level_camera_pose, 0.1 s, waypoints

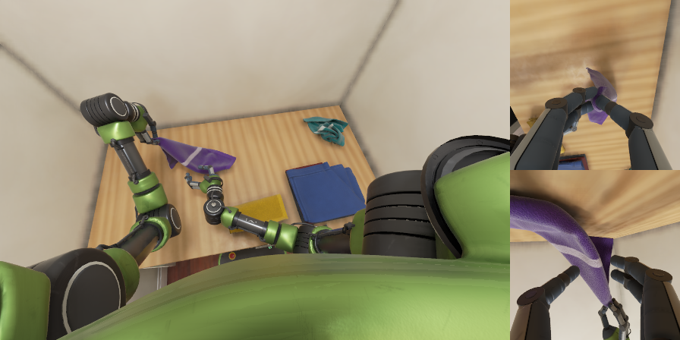R -260 733 345, -73 31 61, -65 -5 -76, 44, tips 0 -31 145, 12 30 146, -12 30 146. L -386 588 420, 0 100 0, 1 0 100, 0, tips 0 9 145, 12 -4 147, -12 -8 145. Base. Head -12 64. Camera 1662, 0 90 44, 100 0 0
R435683336427531561435495424044t500500500i500500500m500500500 L403647355500600500501500600000t500500500i500500500m500500500 B500500500 E500500

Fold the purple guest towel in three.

R435683336427530561435495424044i500500501m500500501 L400648354500600501502499600000t500472482i500526486m500520489 B500499500 E503500
